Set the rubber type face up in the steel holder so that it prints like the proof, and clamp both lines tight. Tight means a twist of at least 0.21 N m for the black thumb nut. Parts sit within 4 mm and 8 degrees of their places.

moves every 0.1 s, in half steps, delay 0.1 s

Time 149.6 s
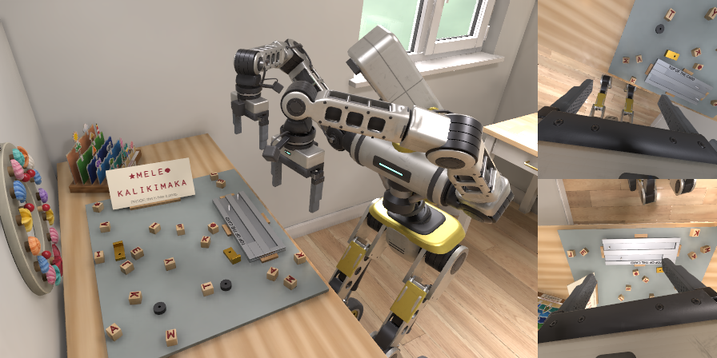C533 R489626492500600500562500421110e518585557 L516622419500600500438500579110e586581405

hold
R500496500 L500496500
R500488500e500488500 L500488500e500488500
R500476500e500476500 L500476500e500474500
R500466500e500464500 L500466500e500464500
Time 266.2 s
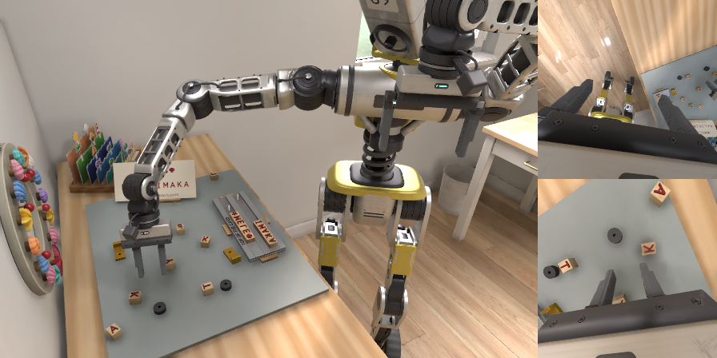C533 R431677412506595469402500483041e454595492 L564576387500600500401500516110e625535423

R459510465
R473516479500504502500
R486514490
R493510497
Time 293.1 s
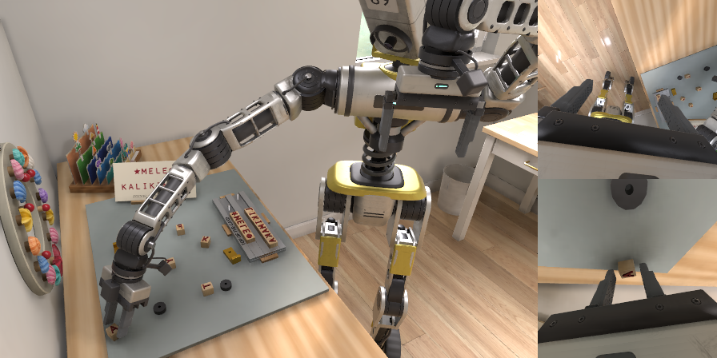C533 R418685381472590467577500437041e466616461 L564576387500600500401500516110e625535423

hold
R500498500500500500460
hold
hold
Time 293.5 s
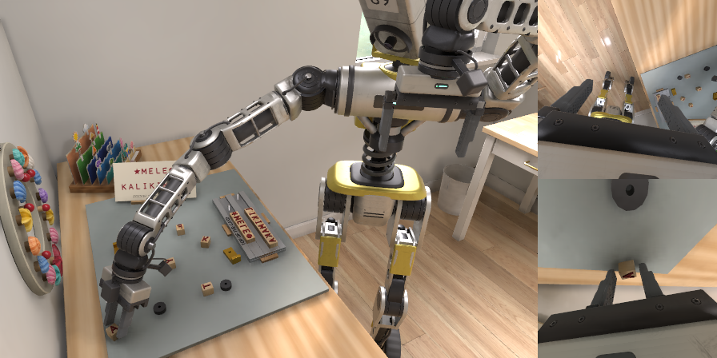C533 R418685381472590467577500437025e466616461 L564576387500600500401500516110e625535423

R500500498
R500496498
R500480500
R500462502
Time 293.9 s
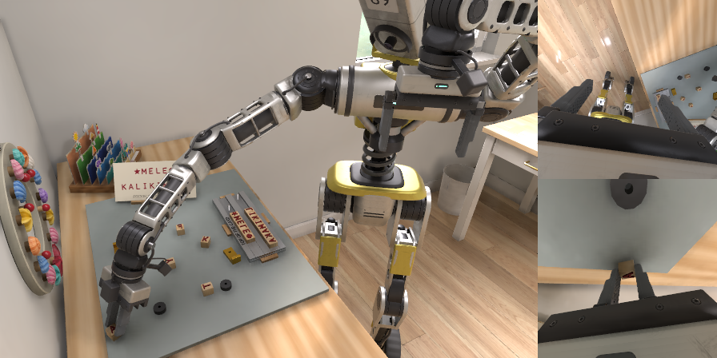C533 R418685381472590467577500437025e466616461 L564576387500600500401500516110e625535423

R506454511500496500500
R512458522500494500500
R524474542500488500500
R536488560500482498500
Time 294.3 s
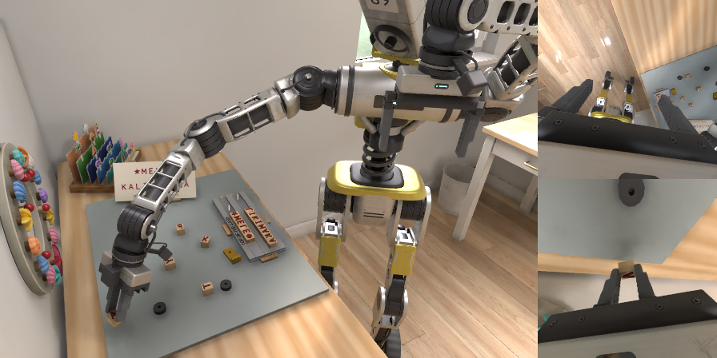C533 R420676385473590465579501439025e462612468 L564576387500600500401500516110e625535423

R545498577500476498500
R551500586500474500500
R556502591500472500500
R559502593500472498500
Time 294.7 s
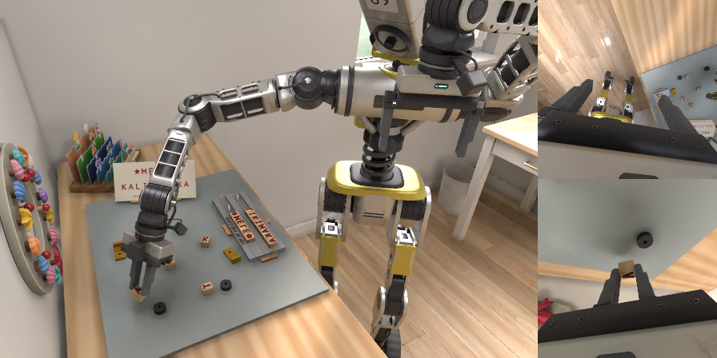C533 R430675401479590461589501454025e455603487 L564576387500600500401500516110e625535423

R557502593502472498500
R557502593502472498500
R557502593500472498500
R554500591500472500500
